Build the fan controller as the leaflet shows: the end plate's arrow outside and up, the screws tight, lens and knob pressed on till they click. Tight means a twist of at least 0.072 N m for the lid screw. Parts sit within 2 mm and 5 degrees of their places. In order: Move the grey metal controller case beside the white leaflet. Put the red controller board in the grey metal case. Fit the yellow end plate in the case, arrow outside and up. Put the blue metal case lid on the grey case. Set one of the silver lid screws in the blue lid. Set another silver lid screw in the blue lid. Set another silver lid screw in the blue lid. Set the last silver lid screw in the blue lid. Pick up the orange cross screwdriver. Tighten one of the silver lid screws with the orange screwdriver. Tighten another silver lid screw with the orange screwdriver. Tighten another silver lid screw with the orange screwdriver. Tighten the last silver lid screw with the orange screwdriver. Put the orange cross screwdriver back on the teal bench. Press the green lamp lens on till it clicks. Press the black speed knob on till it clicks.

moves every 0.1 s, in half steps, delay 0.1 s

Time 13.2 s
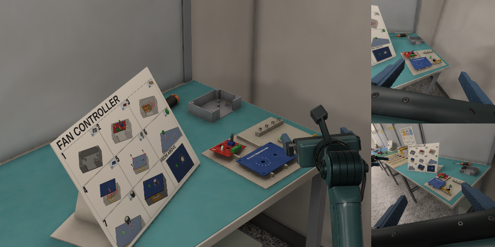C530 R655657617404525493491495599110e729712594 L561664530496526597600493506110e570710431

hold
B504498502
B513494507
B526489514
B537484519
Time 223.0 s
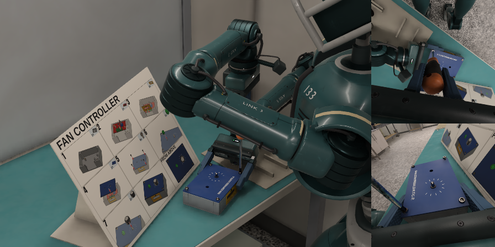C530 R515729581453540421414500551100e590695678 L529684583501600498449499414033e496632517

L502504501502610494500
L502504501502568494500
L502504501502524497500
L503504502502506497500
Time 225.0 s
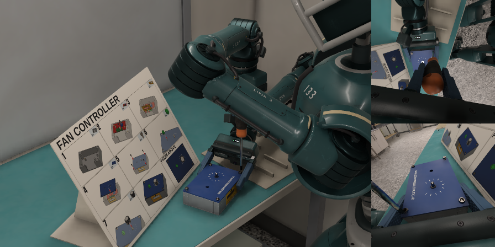C530 R515729581454541421414500551100e590695678 L529683584501600502577501436033e502618514

L497500500500384500500
L500500500500382500500
L498500499499382502500e543454506
L498498499499386502500
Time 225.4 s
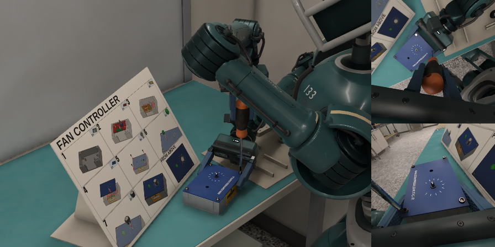C530 R515729581454540421414500551100e590695678 L529683584499600502598501521033e509609514

L498498499499384502500
L498500499499384502500
L498500499500384503500
L500500497499384502500e559462516
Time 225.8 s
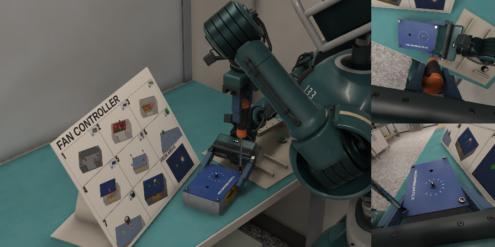C530 R515729581453541421414500551100e590695678 L528683584498600500545501589033e519600516

L500500497499384502500
L500500500499392502500
L500504500499434502500
L500510500499486502500
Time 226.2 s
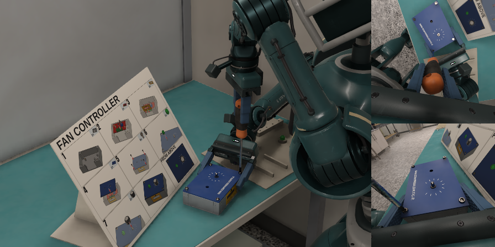C530 R515729581453541421414500551100e590695678 L528683584499600498461501592033e532593519

L500508500500548500500
L500506500501596498500
L500506500500614497500
L499506502501618498500
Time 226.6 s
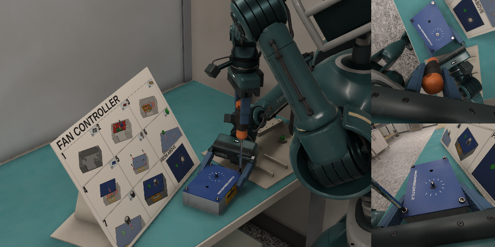C530 R515729581453541421414500551100e590695678 L529684584498600498487501599033e528595519

L499506502501620498500
L499506502502620497500
L499506502502620497500e452542487
L500506503502618497500
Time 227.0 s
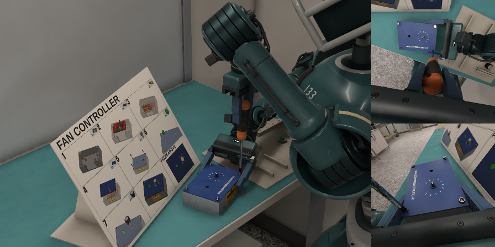C530 R515729581453540421414500551100e590695678 L529684584497600500569502572033e515603516

L500506503504618498500
L500504503504618498500
L500504503504618495500e464544494
L500504503504620495500
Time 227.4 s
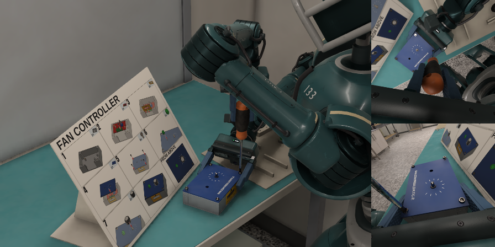C530 R515729581453540421414500551100e590695678 L529684584498600501600502492033e507612514

L503504502505620497500
L503504502505618497500
L502504504504618495500e476544498
L500504503502620494500
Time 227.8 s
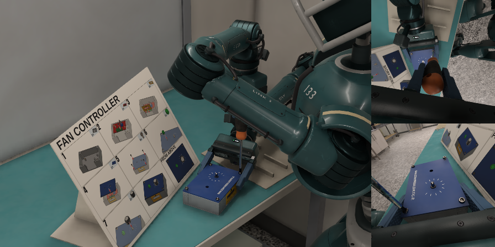C530 R515729581453540421414500551100e590695678 L529684583500600501556501417033e501621515

L500504503505620494500
L502504501505618494500
L503504502502618494500e483538502
L503504502502618494500
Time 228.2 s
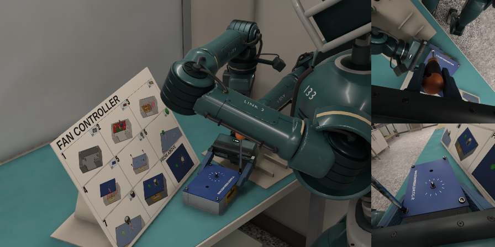C530 R515729581453540421414500551100e590695678 L529684583501600499470499405033e497630516

L502504501502620494500
L502504501502610494500e491534505
L502504501502568494500
L502504501501524496500
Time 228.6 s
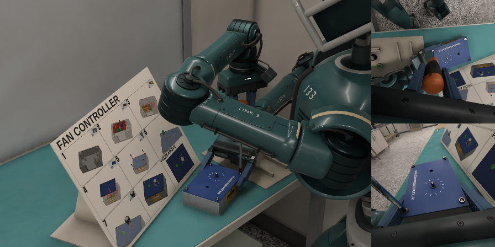C530 R515729581453540421414500551100e590695678 L529684583500600497408499462033e495636518

L502504501502506497500
hold
L502502501
L503496502
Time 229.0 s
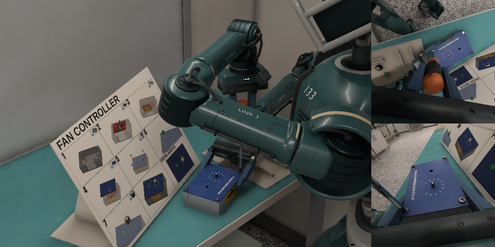C530 R515729581453540421414500551100e590695678 L529684583500600497404499471033e495637518

L503492502502492497500
L503492502502452497500
L500496500501408498500
L498500499500388500500e509468489
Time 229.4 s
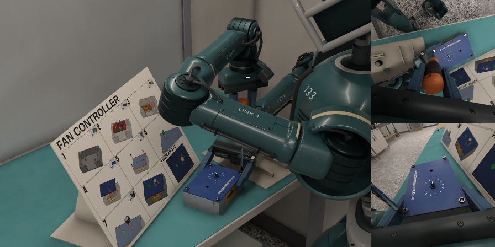C530 R515729581453540421414500551100e590695678 L529683583502600498410501456033e495636518

L500500500499384502500
L502500501499384502500
L500500500500384500500e515464491
L499498502502384501500
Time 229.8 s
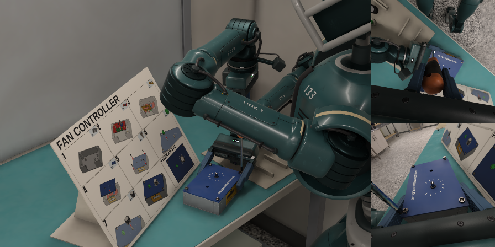C530 R515729581453540421414500551100e590695678 L529683584503600500476501403033e497629515

L499498502500384503500
L500500500499384502500
L500500500499384502500e525456497
L500500500499384502500
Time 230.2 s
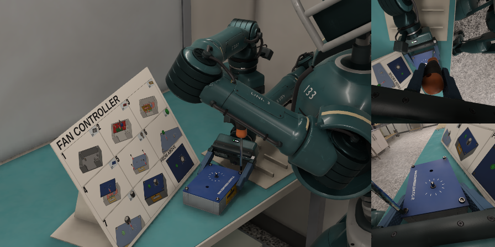C530 R515729581453540421414500551100e590695678 L529683584501600502561501421033e501621514

L498500499499384502500
L497500500502384501500e534456499
L497498500500384503500
L498498499499384502500
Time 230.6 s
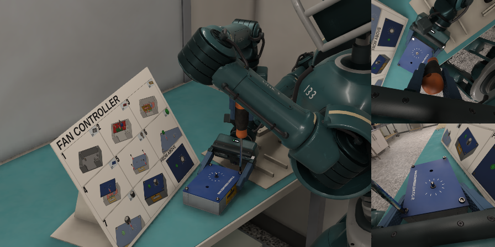C530 R515729581453540421414500551100e590695678 L529683584499600503600501498033e508611513

L498500499499384502500
L498500499499384502500e548458510
L498500499500384503500
L498498499500386503500
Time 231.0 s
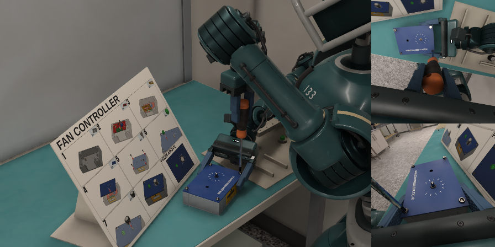C530 R515729581453540421414500551100e590695678 L528683584498600500564501577033e517602515

L500500497499384502500
L501500498499384502500
L501500498499392502500e557472518
L498504499500434500500
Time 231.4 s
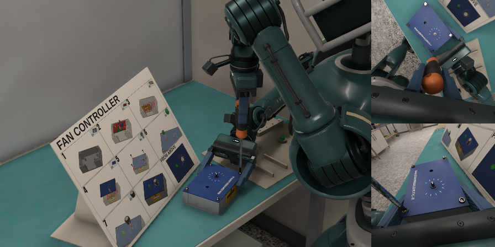C530 R515729581453540421414500551100e590695678 L528683584498600498480501598033e528595518

L500510500500486500500
L500508500500546500500
L502506501500596500500
L500506500500616497500
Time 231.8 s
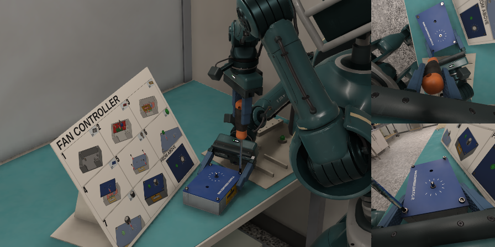C530 R515729581453541421414500551100e590695678 L529684584498600498466501594033e531593520

L499506502501618496500
L499506502502618497500
L500506500502620497500e450538486
L500506503502620497500
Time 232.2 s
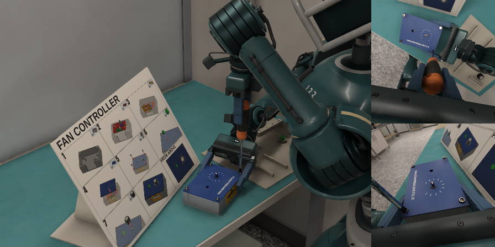C530 R515729581453540421414500551100e590695678 L529684584497600499551502586033e519601516

L500506503504618498500
L502506501504618498500
L500504503504620498500
L500504503502620497500e464546494
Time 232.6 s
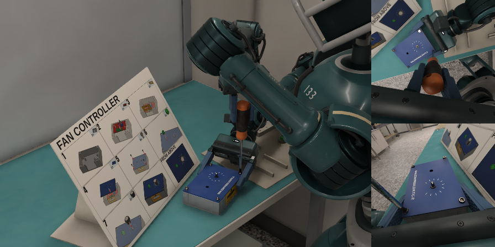C530 R515729581453540421414500551100e590695678 L529684584498600501599502514033e509610514

L500504503504618495500
L500504503504618495500
L502504504504620495500e471544498
L503504502504620495500
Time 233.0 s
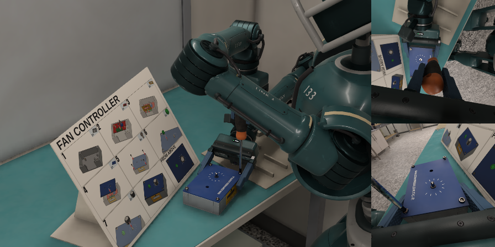C530 R515729581453540421414500551100e590695678 L529684583500600501573501432033e502619514

L502504501504618495500
L502504501505618494500
L502504501505618494500e482540501
L503504502502618494500
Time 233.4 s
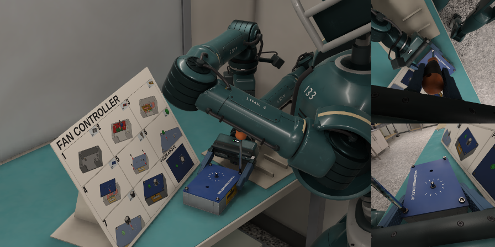C530 R515729581453540421414500551100e590695678 L529684583501600499492499400033e498628516

L502504504502618494500
L502504501502620494500
L502504501502610494500e489534504
L502504501502568494500
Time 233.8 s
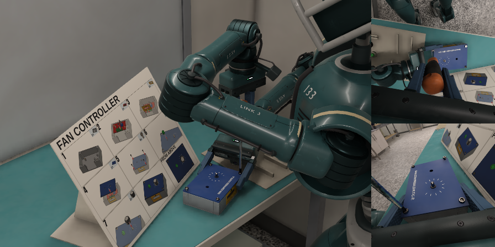C530 R515729581453540421414500551100e590695678 L529684583501600497417499444033e495635518

L502504501502526497500
L502504501502506497500
hold
L502502501
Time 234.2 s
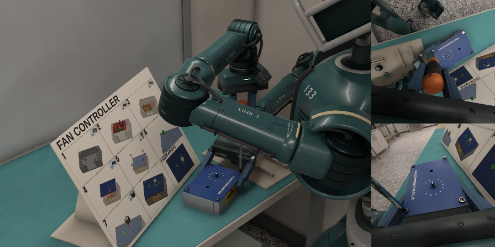C530 R515729581453540421414500551100e590695678 L529684583500600497404499471033e495637518

L502498501
L502492501502492497500
L503490502502452497500
L502496501501408498500
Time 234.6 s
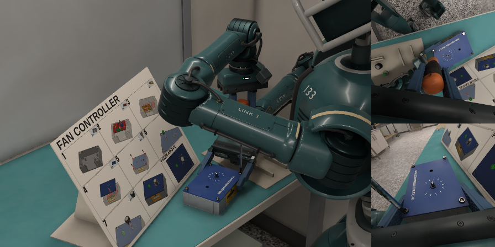C530 R515729581453540421414500551100e590695678 L529683583501600498407500464033e495637518

L500500500500388500500e508468486
L500500500499384502500
L500498500500384503500
L500498500500384503500e514462488
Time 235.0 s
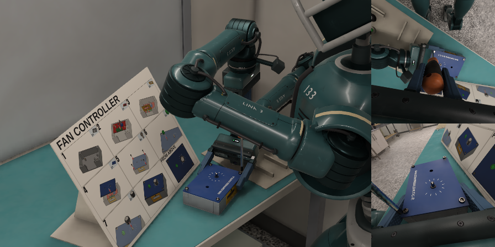C530 R515729581453540421414500551100e590695678 L529683583503600500466501406033e497631516

L500500500500384500500
L499500502500384500500
L499500502499384502500e524456496
L500500500499384502500
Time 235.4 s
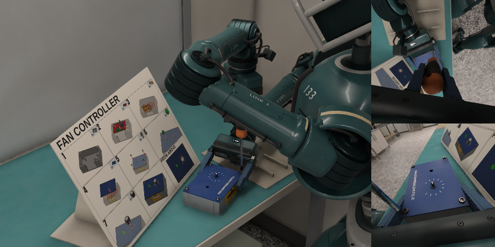C530 R515729581454541421414500551100e590695678 L529683584502600502552501414033e500623514

L500500500499384502500
L499500502499384502500
L497498500500384503500e536454503
L498498499500384503500
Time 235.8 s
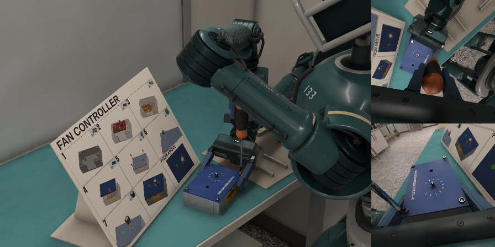C530 R515729581454541421414500551100e590695678 L529683584499600502599501487033e506614514

L498500499499384502500
L498500499499384502500e545458508
L498500499500384503500
L500498497500386503500
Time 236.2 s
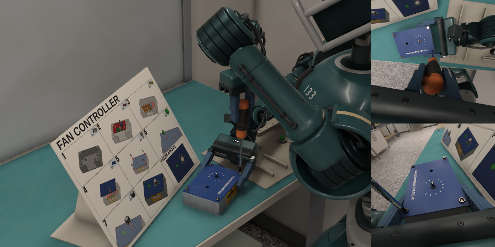C530 R515729581454540421414500551100e590695678 L528683584498600501572501569033e515604515

L500498497499384502500
L498500499499384502500e557464518
L500500500499384502500
L500500500499392502500
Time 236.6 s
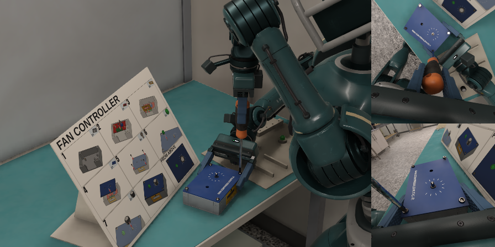C530 R515729581454541421414500551100e590695678 L528683584498600499491501600033e526596518

L498506499500434500500
L500510497500478500500
L501508498
L501508498500508500500
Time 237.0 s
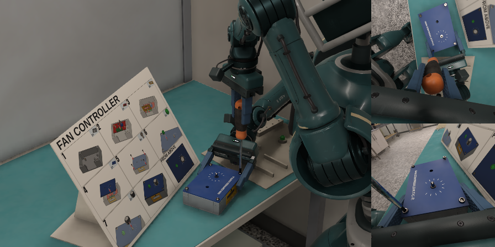C530 R515729581453541421414500551100e590695678 L528684584499600498452501588033e533592520

L500508500500546500500
L500508500501586498500
L500506500501604498500
L500506503501608498500
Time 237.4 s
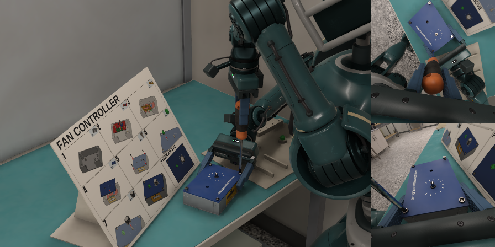C530 R515729581453540421414500551100e590695678 L528684584498600499493501600033e529595519

L500506503501608498500
L499506502501606498500
L499506502502606497500e456534488
L500506503502608497500
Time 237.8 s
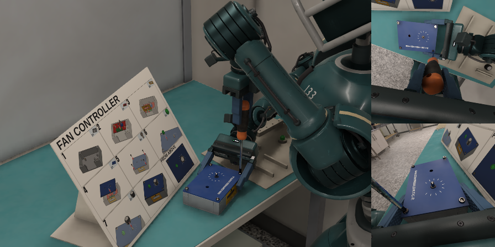C530 R515729581453540421414500551100e590695678 L529684584497600500567502574033e518602516

L500506503504608498500
L500506503504608498500
L500504503504606498500
L500504503504606498500e467540494
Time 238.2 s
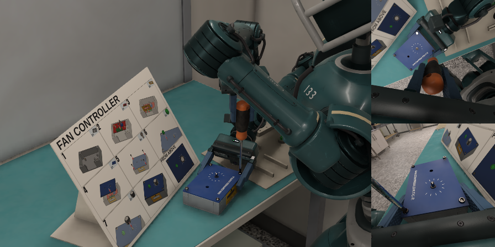C530 R515729581453540421414500551100e590695678 L529684584498600501600502503033e509610515

L500504503504608495500
L500504503504608495500
L502504504504606495500e474540497
L503504502504608495500
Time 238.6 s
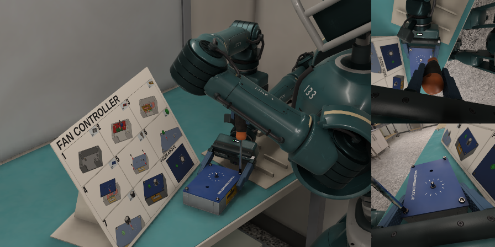C530 R515729581453540421414500551100e590695678 L529684583500600500572500430033e503618514

L503504502504608495500
L502504501504600495500
L500504503504564495500
L500504503504524495500
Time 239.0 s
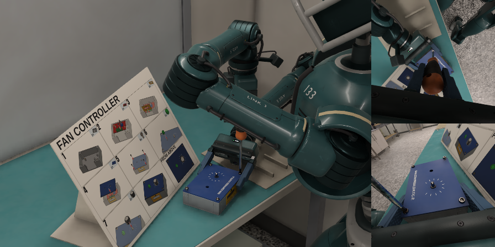C530 R515729581453540421414500551100e590695678 L529684583501600499507499400033e499626515

L503504502
L503504502
L503504502505512497500
L503504502504550495500e492516497
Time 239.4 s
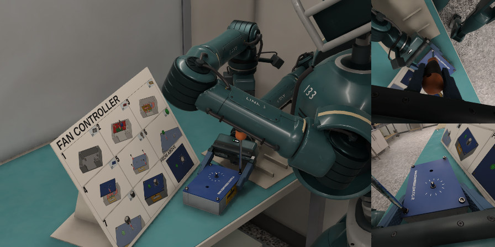C530 R515729581453540421414500551100e590695678 L529684583501600499502499400033e498627515

L503504502504584495500
L503504502504564495500
hold
hold
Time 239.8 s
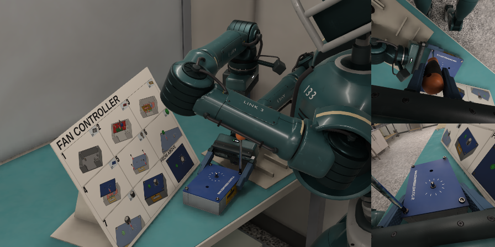C530 R515729581453540421414500551100e590695678 L529684583501600499463499407033e497630516

hold
L502504504502494497500
L502502504502486497500
L503496502504488495500
